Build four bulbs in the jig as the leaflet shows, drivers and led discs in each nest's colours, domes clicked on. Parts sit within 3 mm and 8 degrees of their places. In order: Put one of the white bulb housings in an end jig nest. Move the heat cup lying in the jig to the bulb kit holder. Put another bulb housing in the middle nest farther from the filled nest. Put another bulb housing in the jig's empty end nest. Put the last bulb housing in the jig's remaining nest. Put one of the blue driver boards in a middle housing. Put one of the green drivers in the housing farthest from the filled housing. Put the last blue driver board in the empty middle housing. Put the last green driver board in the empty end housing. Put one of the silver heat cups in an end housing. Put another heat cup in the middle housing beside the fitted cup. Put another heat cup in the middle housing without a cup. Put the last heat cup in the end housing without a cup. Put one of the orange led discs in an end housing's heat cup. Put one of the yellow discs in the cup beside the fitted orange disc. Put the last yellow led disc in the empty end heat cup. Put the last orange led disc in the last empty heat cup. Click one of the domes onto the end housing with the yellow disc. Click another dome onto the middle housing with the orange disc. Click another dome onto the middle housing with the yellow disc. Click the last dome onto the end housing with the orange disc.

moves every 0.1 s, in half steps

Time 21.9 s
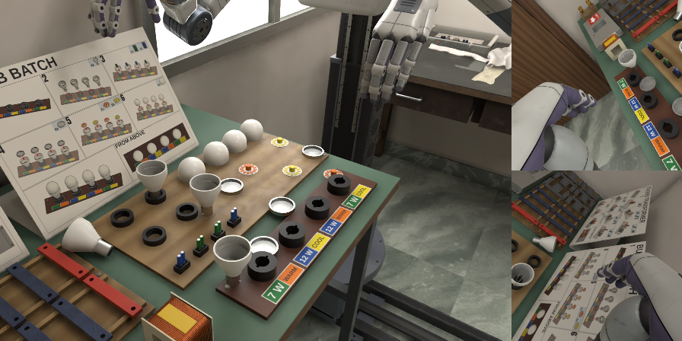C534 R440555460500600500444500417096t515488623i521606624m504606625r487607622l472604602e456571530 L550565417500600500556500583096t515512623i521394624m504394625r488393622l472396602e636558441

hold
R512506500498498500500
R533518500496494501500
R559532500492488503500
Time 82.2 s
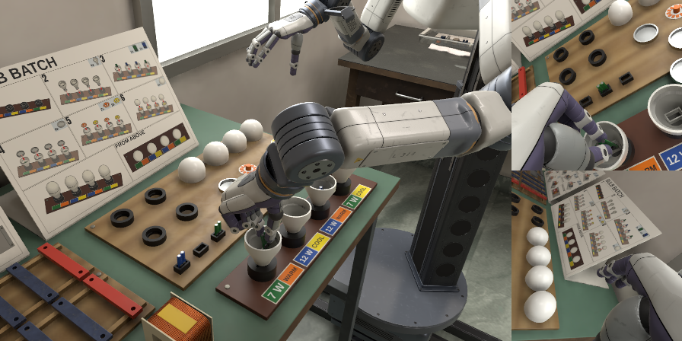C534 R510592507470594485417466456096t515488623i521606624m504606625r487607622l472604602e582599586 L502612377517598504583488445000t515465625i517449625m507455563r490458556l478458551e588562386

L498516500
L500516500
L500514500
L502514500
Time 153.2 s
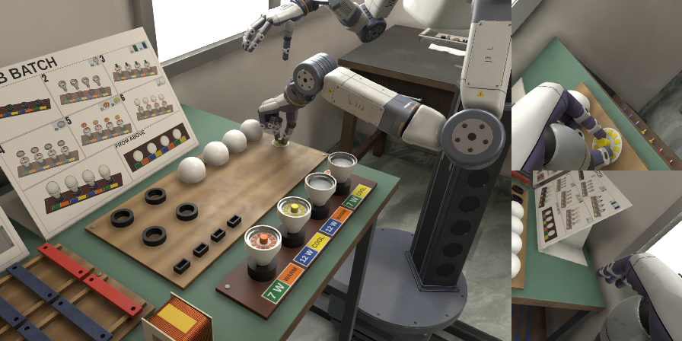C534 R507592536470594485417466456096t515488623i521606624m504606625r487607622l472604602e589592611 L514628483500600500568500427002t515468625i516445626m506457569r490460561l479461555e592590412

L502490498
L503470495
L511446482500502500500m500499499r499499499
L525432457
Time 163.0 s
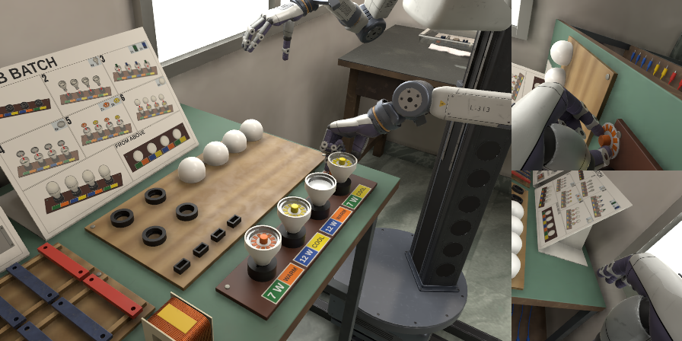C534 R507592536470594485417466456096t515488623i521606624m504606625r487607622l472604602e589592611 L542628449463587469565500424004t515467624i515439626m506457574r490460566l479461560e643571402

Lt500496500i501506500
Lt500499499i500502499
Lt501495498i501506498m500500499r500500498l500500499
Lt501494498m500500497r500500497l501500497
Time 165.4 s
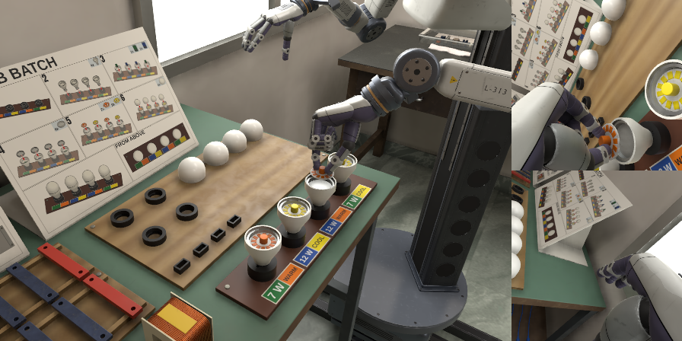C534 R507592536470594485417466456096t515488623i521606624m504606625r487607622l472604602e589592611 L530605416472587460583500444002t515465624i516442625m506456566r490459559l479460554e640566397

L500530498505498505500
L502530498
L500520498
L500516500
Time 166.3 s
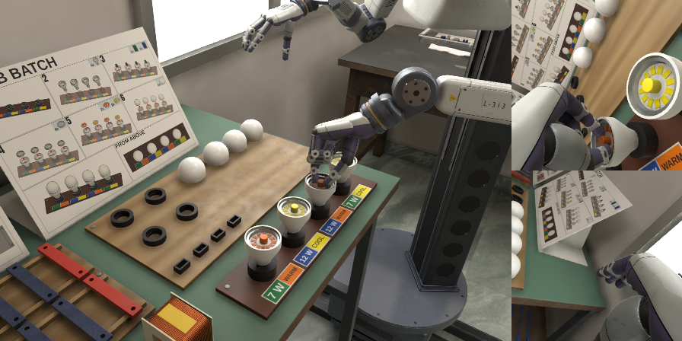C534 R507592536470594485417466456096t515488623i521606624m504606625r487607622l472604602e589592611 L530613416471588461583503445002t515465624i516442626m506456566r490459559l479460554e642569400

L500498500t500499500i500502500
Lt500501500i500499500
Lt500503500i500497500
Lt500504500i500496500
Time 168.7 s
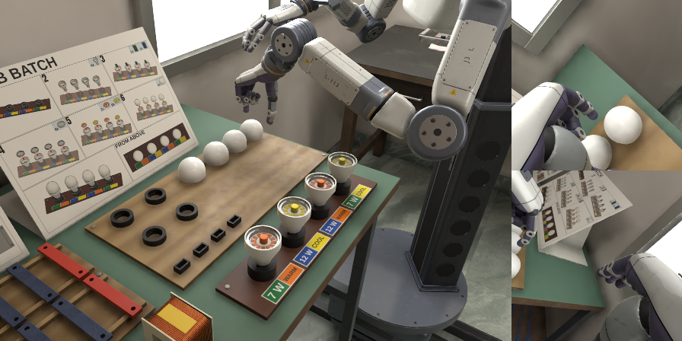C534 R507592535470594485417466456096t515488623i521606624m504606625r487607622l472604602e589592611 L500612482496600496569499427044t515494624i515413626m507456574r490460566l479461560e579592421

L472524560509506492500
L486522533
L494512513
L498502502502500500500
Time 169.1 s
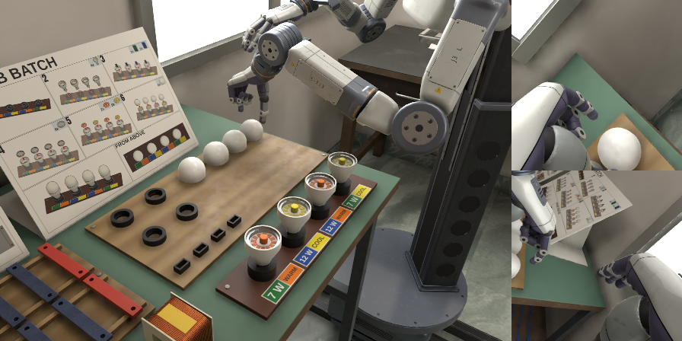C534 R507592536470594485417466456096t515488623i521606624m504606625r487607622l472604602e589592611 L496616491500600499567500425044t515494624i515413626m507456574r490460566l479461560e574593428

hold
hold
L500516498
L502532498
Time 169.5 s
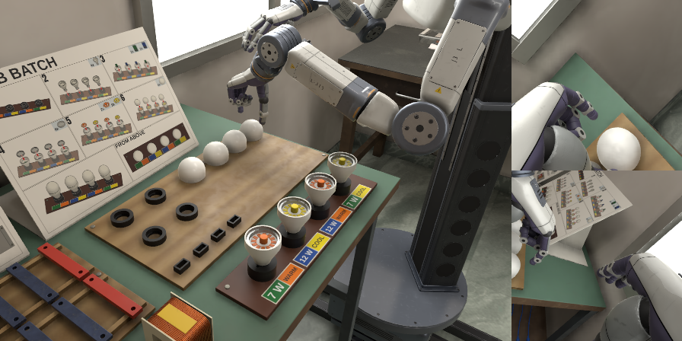C534 R507592536470594485417466456096t515488623i521606624m504606625r487607622l472604602e589592611 L496617491500600500566500425044t515494624i515413626m507456574r490460566l479461560e575593428

L502540498
L500534498t500495500i500504500
L500524500t500489500i500510500
Lt500489500i500511500
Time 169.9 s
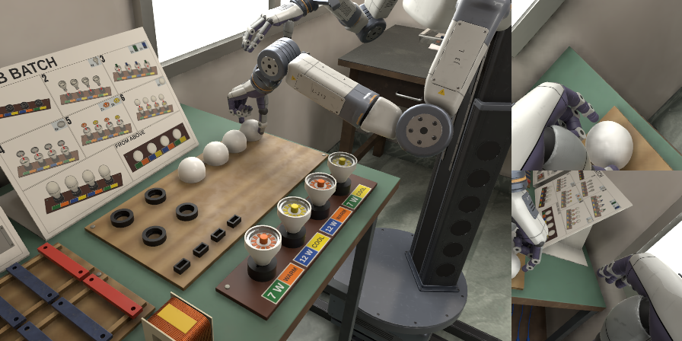C534 R507592535470594485417466456096t515488623i521606624m504606625r487607622l472604602e589592611 L496623491500600500567500425034t515487625i515419626m507456574r490460566l479461560e577594428

Lt500490500i500511500
L500502500t500499500i500501500
Lt501496499i501506499l500500499
Lt501490498i501512497m500500497r500500497l500500497
Lt501485498i502517497l501500497
L502490500t501485498m500500497
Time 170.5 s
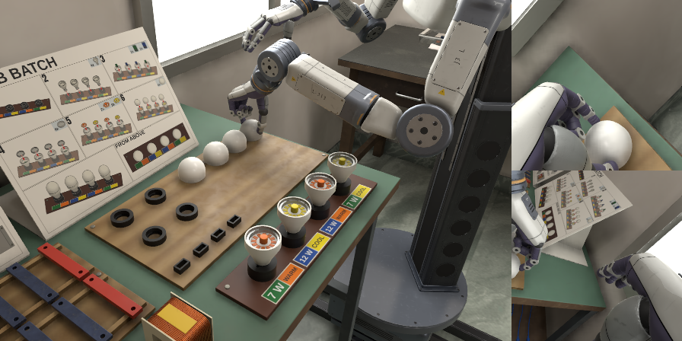C534 R507592536470594485417466456096t515488623i521606624m504606625r487607622l472604602e589592611 L496624491500600500567500425030t515485624i515424625m507456572r491460564l479461557e577594428

L502470498t501482497i502517497m500500497r500500497l501499497
L508446488m500500497e495494493
L518428474i501516497m500500497r500500497
L535428457500502500500m500500497r499500497l500500498
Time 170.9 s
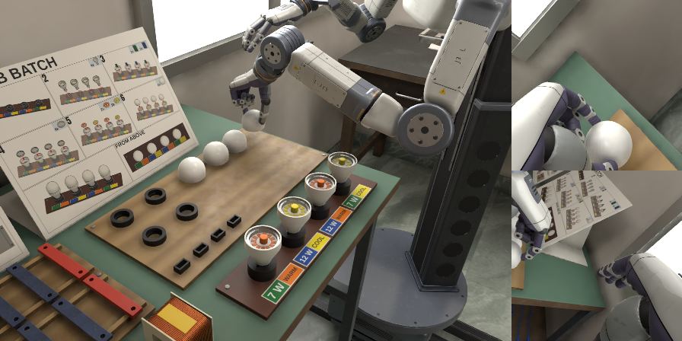C534 R507592536470594485417466456096t515488623i521606624m504606625r487607622l472604602e589592611 L498614488500600500567500425028t515484624i516425625m507456568r491460561l479460555e577593426

L548440439500504500500
L558458427500504500500m500500497r500499497l500500498
L563472420500504500500
L566480417500506498500m500500497l500499499
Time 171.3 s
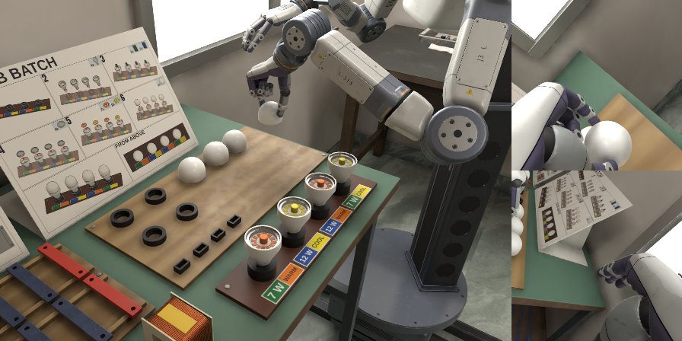C534 R507592535470594484417466456096t515488623i521606624m504606625r487607622l472604602e589592611 L509604475499600500565501424028t515483624i515425625m507456565r491459557l479460552e585588412

L566484417500506498500e577466431
L564486417m500499498r499499499l500499499
L564488417500504498500
L564488417500506498500
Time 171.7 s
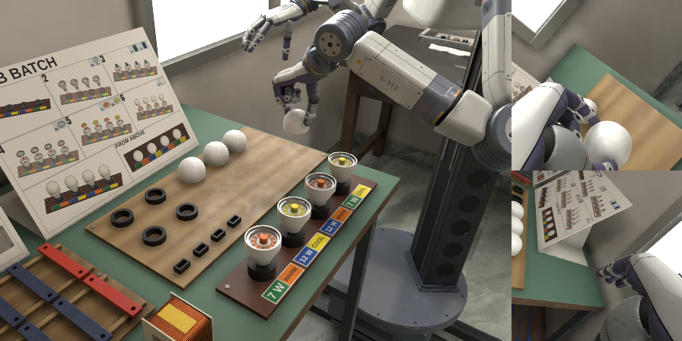C534 R507592536470594484417466456096t515488623i521606624m504606625r487607622l472604602e589592611 L523601458500600500562500422029t515483624i515425625m507455563r490459557l478459551e602580399

L566486417r500498499l500499499e596450458
L565488419500504500500e597458477
L563492422500504500500e594466491
L553500434500504498500
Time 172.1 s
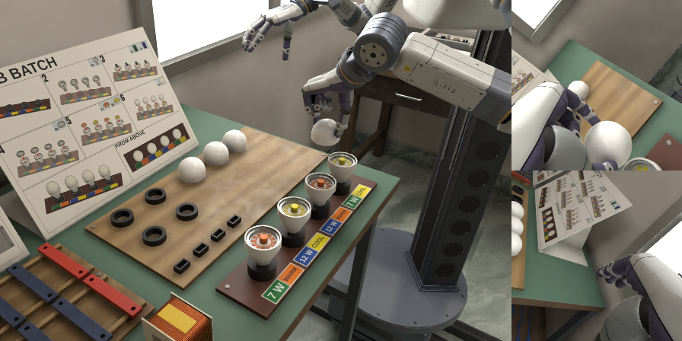C534 R507592535470594484417466456096t515488623i521606624m504606625r487607622l472604602e589592611 L536599441499600501560501420029t515483624i515425625m507455562r490457556l478458550e622571393

L540508450
L521512470500502498500
L508508486
L501502496
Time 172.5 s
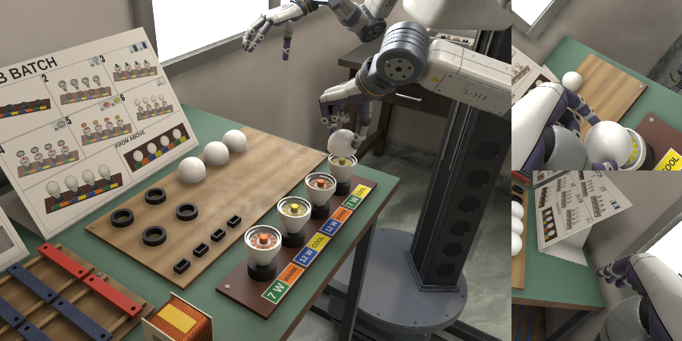C534 R507592536470594485417466456096t515488623i521606624m504606625r487607622l472604602e589592611 L542600434500600501558501419029t515483624i515425625m507455562r490457556l478458550e630569394

hold
hold
L505514503
L507526505
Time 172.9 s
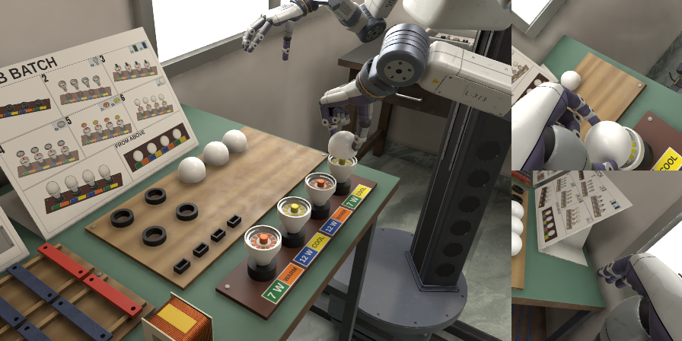C534 R507592535470594485417466456096t515488623i521606624m504606625r487607622l472604602e589592611 L542602434500600501558500419029t515483624i515425625m507455562r490457556l478458550e631570394

L507528505
L502522502
L500520500
L500518500
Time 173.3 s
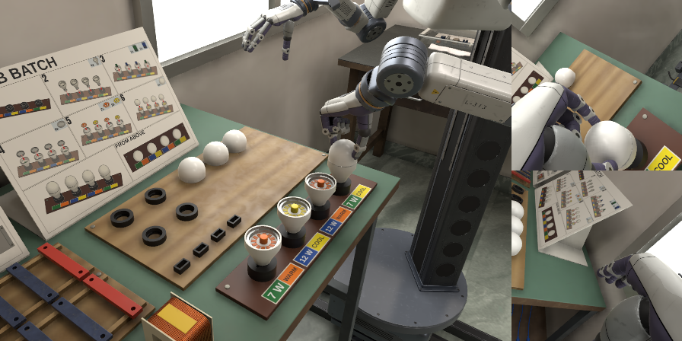C534 R507592536470594485417466456096t515488623i521606624m504606625r487607622l472604602e589592611 L543606435500600501558500419029t515483624i515425625m507455562r490457556l478458550e632571396

L500520500
L502526500
L500526500
L500522498
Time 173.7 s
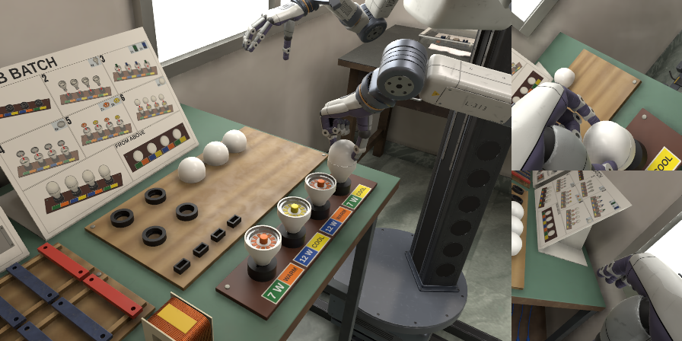C534 R507592536470594484417466456096t515488623i521606624m504606625r487607622l472604602e589592611 L543607435499600500558501419029t515484624i515425625m507455562r490457556l478458550e633571397

L499512496
L501504496
L502496498
L502490498
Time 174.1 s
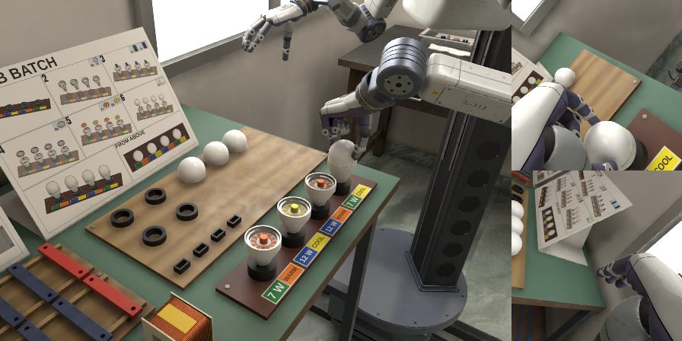C534 R507593536470594485417466456096t515488623i521606624m504606625r487607622l472604602e589592611 L543606435500600501558500419029t515484624i515425625m507455562r490457556l478458550e633571396

L500490500
hold
L500498500
hold
hold
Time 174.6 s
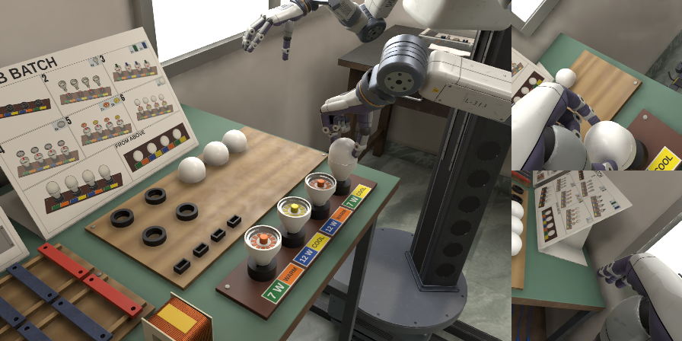C534 R507592536470594485417466456096t515488623i521606624m504606625r487607622l472604602e589592611 L543605435500600501558500419029t515484624i515425625m507455562r490457556l478458550e632570396

L500504500t501492499i501509499
L500506500t500501500i500501500
Lt500502500i500498500
L500502500t500504500i500496500
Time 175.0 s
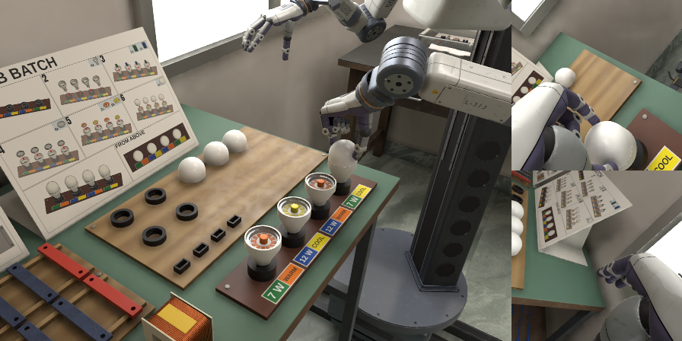C534 R507592536470594485417466456096t515488623i521606624m504606625r487607622l472604602e589592611 L543606435500600501558500419032t515486624i515423625m507455562r490457556l478458550e633571396

Lt500508500i500490500m500501503r500501502l500501501
L500496500t500508500i500490500m500501506r500504504l501502505
L500478502t500505500i500494500r500501505l500502504
L497458505t500501500m500500506r500501503l501502506
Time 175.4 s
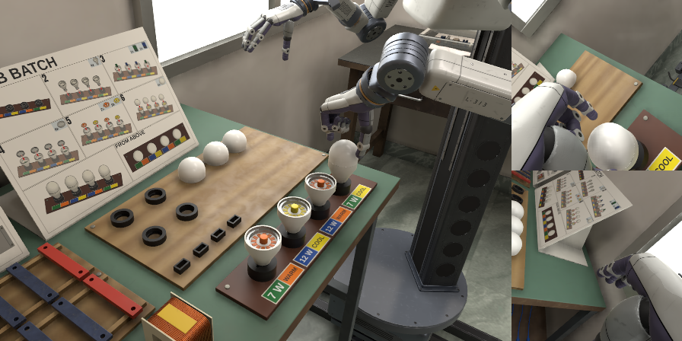C534 R507592535470594485417466456096t515488623i521606624m504606625r487607622l472604602e589592611 L543603435500600501558500419044t515493624i515413625m507456568r490459560l478460554e632570396

L478442516500498500500m500500506r500499505
L457438530500494500500t500501500i500499500l501500504
L435460546500492500500t500501500m500500503l500500502e406498472
L421488557500490500500r500500502l500500502e394508486
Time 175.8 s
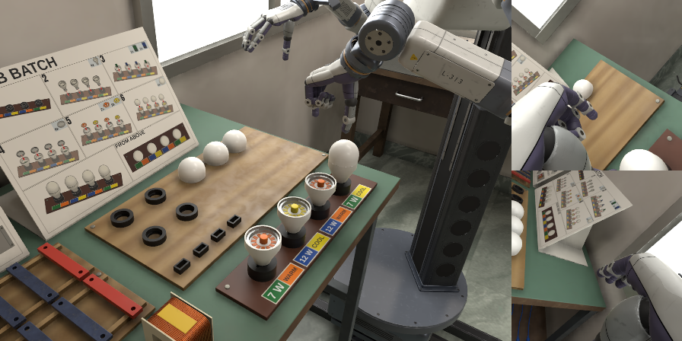C534 R507592535470594485417466456096t515488623i521606624m504606625r487607622l472604602e589592611 L533594442500600500562500421045t515494624i515413625m507456573r490459564l479461559e620568390

L416512562500490500500e393524505
L416524564500488500500e401536524
L418530563500488502500r500501501e406548543
L416530564500490502500e413550556
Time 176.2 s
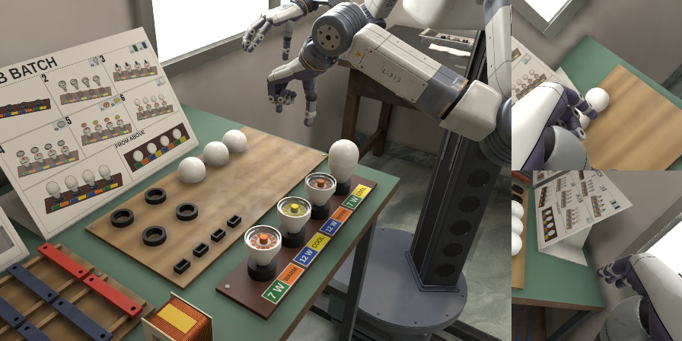C534 R507592535470594485417466456096t515488623i521606624m504606625r487607622l472604602e589592611 L516598454500600500568500426045t515494624i515413625m507456574r490459565l479461560e599575394

L418532563500490502500m500500501e418548563
L418532563500490502500e423542569
L420534563500490502500
L418536561500490502500
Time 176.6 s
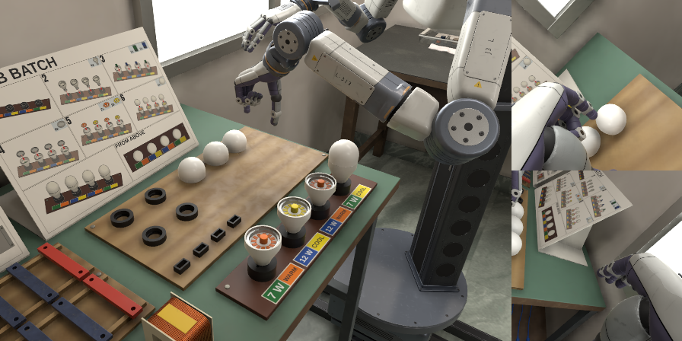C534 R507592535470594485417466456096t515488623i521606624m504606625r487607622l472604602e589592611 L499605467500600500573500431045t515494624i515413625m507456575r490460566l479461560e582583407

L423540558500490500500
L432544553500492500500
L452546537500494502500
L473542521
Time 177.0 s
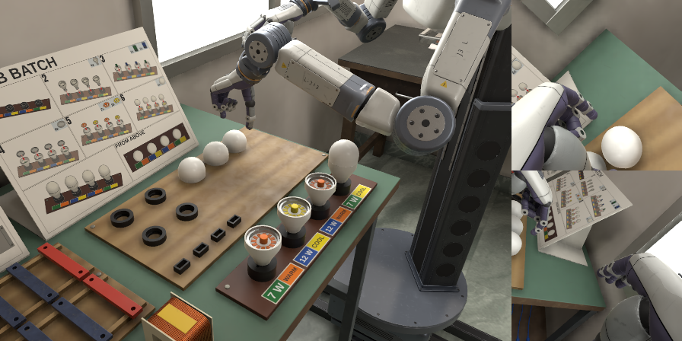C534 R507592536470594485417466456096t515488623i521606624m504606625r487607622l472604602e589592611 L487613476501600500576500435045t515494624i515413625m507456575r490460566l479461560e572587419

L491526508500498502500
hold
L500502500
hold
hold
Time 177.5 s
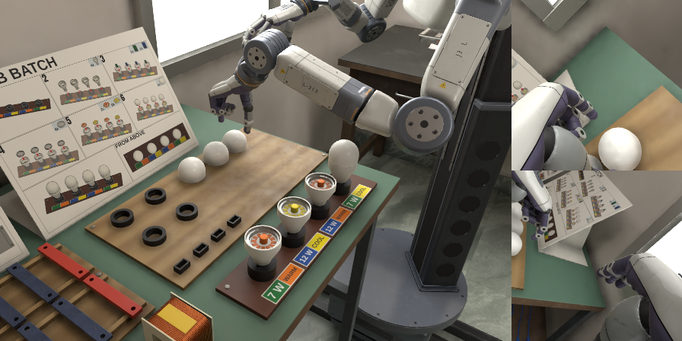C534 R507592535470594485417466456096t515488623i521606624m504606625r487607622l472604602e589592611 L486615477500600500576500435045t515494624i515413625m507456575r490460566l479461560e572588420

L500518500
L502534500
L502540500
L500532500t500494500i500506500
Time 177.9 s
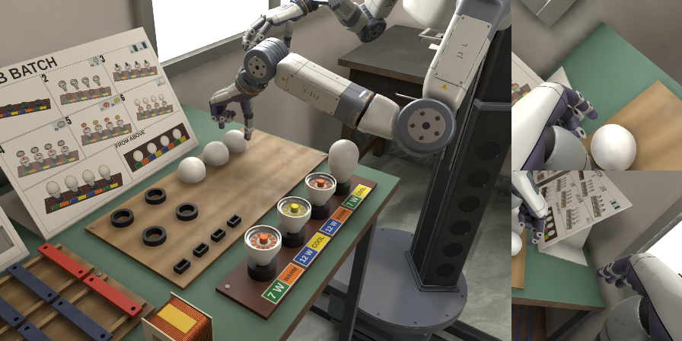C534 R507592535470594485417466456096t515488623i521606624m504606625r487607622l472604602e589592611 L486621477500600500576500435045t515494624i515413625m507456575r490460566l479461560e573589421

L500522500t500488500i500512500
L500512500t500488500
Lt500489500i500512500
Lt500502500i500501500
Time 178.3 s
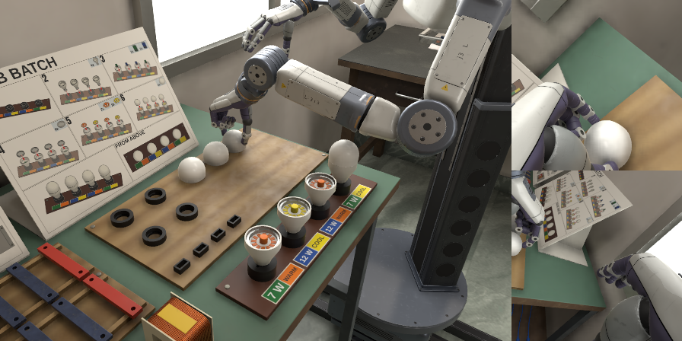C534 R507592536470594485417466456096t515488623i521606624m504606625r487607622l472604602e589592611 L486623477500600500576500435030t515485625i515423626m507456575r490460566l479461560e574589421

Lt501496500i501507499m500500498r500500499l500500499
Lt501489498i502513497m500500497r500500497l501500497
Lt501484498i502516497
L500490500m500500497r500500497
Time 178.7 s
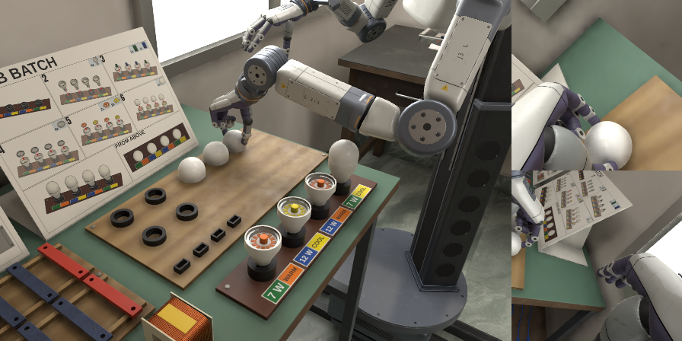C534 R507592536470594485417466456096t515488623i521606624m504606625r487607622l472604602e589592611 L486624477500600500576500435029t515485624i515425625m507456572r490460563l479461557e574589421

L502470498t501482497i501517497m500500497r500500497l501500497
L508446486m500500497
L519428470500498500500m500500497r500500497
L534428451m500500497r500500497l500500498
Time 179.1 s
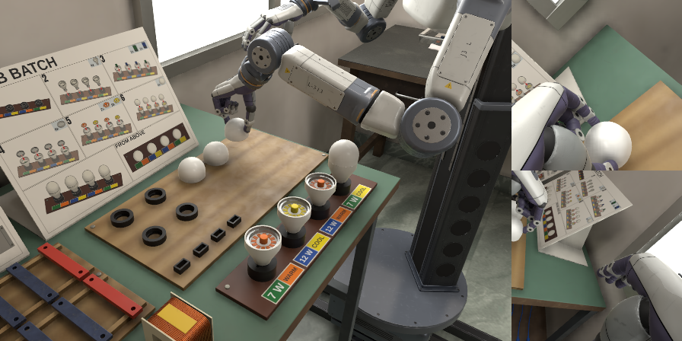C534 R507592536470594485417466456096t515488623i521606624m504606625r487607622l472604602e589592611 L489612473500600500577500436028t515484624i514425625m507456568r491460560l480461555e574587418

L547440433500498500500
L555458419500498498500m500500497r499499498l500499498e556478437
L558472413500496498500
L559480410i503517497m500500497r499499498
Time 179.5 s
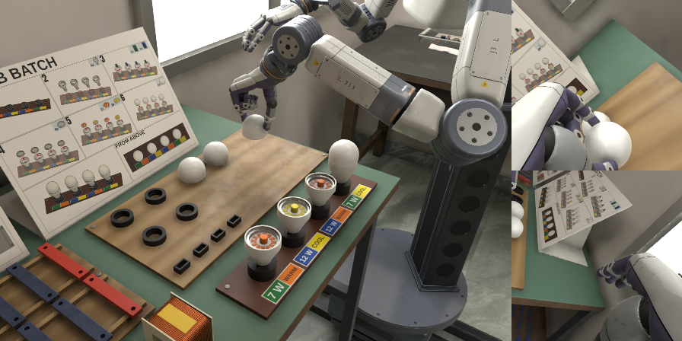C534 R507592535470594484417466456096t515488623i521606624m504606625r487607622l472604602e589592611 L500604456500600500578500438028t515484624i514425625m507456565r490459558l479460553e584583405

L561484410500496500500m500499498r500499499l500499499
L561486410
L561486410500496500500e587456450
L559486410t500483497r500499499l500499499e586458460
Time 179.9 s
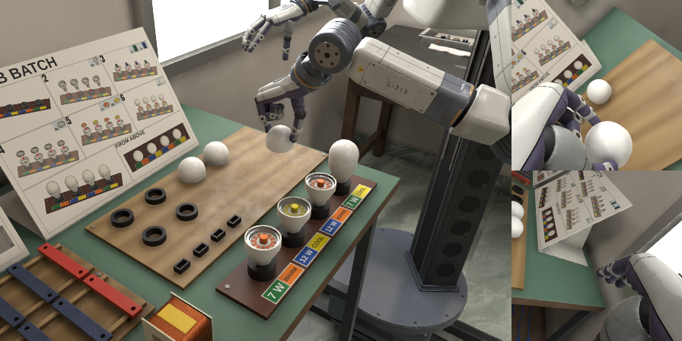C534 R507592535470594484417466456096t515488623i521606624m504606625r487607622l472604602e589592611 L513601438499600500580501440029t515484624i516425625m507455563r490459557l479459552e602574393

L559488410500496498500e586462472
L559490412500496498500e585470485
L558492414500496498500e581480498
L550498426
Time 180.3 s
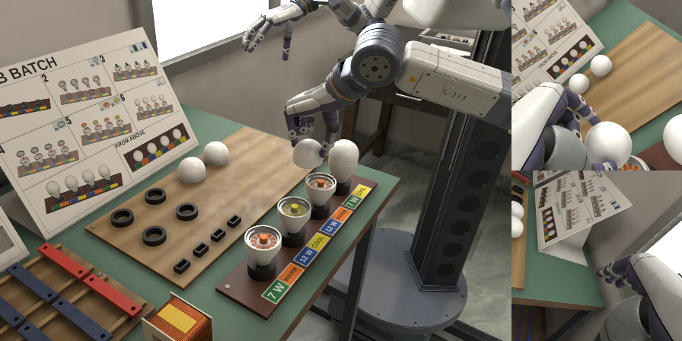C534 R507592536470594484417466456096t515488623i521606624m504606625r487607622l472604602e589592611 L523599422499600500581501441029t514484624i516425625m507455563r490458556l478458551e619568390

L537508445
L523512468500498500500
L510508486
hold
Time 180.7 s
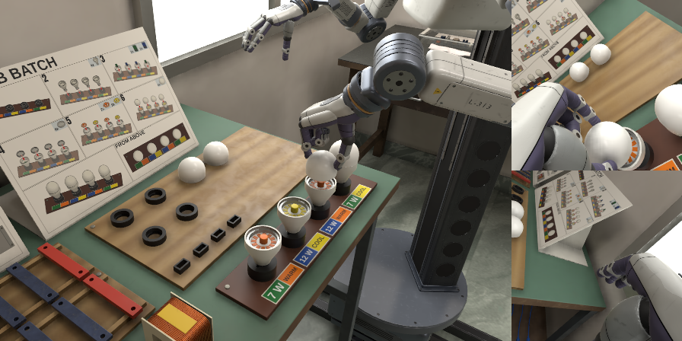C534 R507592536470594485417466456096t515488623i521606624m504606625r487607622l472604602e589592611 L529600414499600500582501442029t514484624i516425625m507455563r490458556l478458551e627568392

hold
Lt502483497r499499500
L498502500
L501512504
L503524508
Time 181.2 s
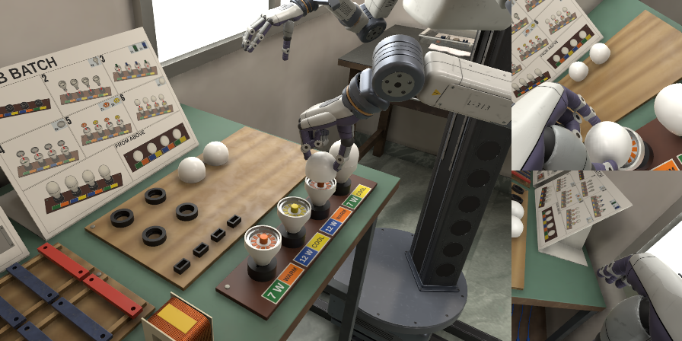C534 R507592535470594485417466456096t515488623i521606624m504606625r487607622l472604602e589592611 L529602415499600500582501442029t515484624i516425625m507455563r489457556l478458551e627568392

L503528508
L503522504
L500518500
L500520500
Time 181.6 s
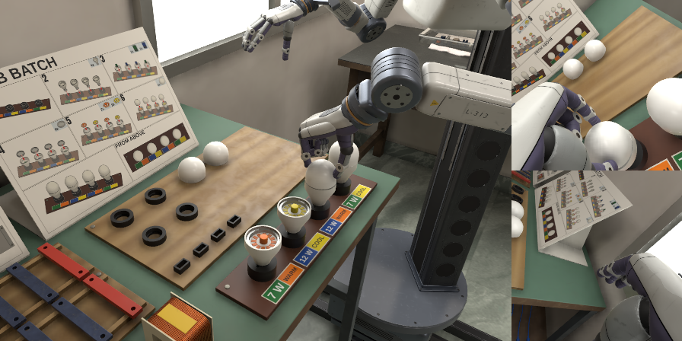C534 R507592535470594485417466456096t515488623i521606624m504606625r487607622l472604602e589592611 L529606416499600500582501442029t515484624i516425625m507455563r489457556l478458551e628569393

L500522500
L502528500500500498500
hold
hold
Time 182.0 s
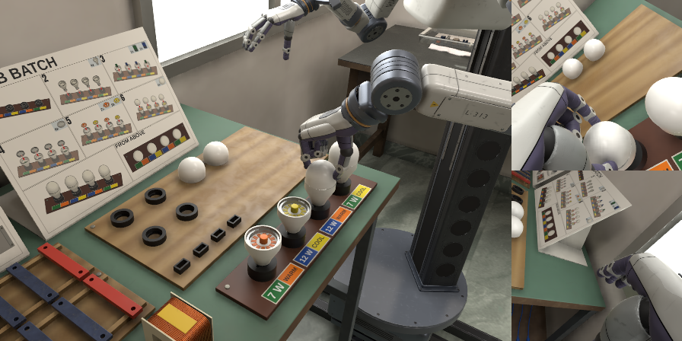C534 R507592536470594484417466456096t515488623i521606624m504606625r487607622l472604602e589592611 L529607416499600500582501442029t515484624i515426625m507455563r489457556l478458551e628570394

L502514498
L502506498
L500498498
L500492498
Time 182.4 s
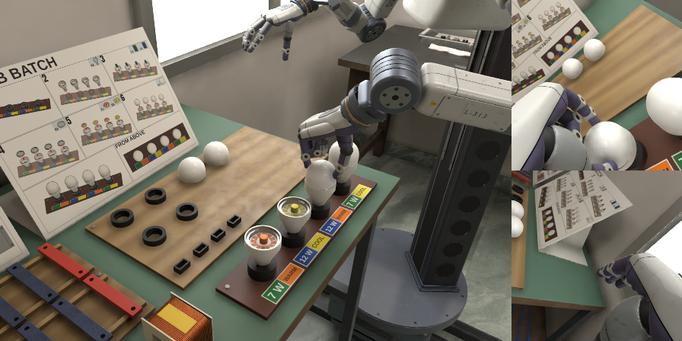C534 R507593536470594485417466456096t515488623i521606624m504606625r487607622l472604602e589592611 L529606416500600500582500442029t515484624i516426625m507455563r489457556l478458551e628569393

L500492500
hold
hold
hold
hold
